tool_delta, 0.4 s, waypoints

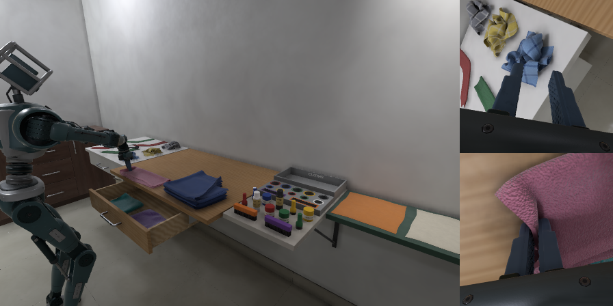R -689 565 1536, 14 99 -3, 74 -13 -66, 7. L -919 400 1659, 67 58 47, -19 74 -65, 29. Base. Camera 1403, 0 29 96, 100 1 0

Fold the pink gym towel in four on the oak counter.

R501511482504501500499 L500500500 B500500500
